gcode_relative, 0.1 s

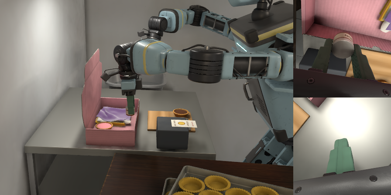R 546 -186 174, 25 34 -91, 82 -57 1, 0. L 583 205 115, -9 0 -100, 0 -100 0, 33. Base. Camera 509 1333 580, 2 -94 -35, -100 -3 3

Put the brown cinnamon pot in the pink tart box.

T2 G91 G1 X7.8 Y-1.7 Z-3.0 A0.0 B0.0 C0.0 S31.0
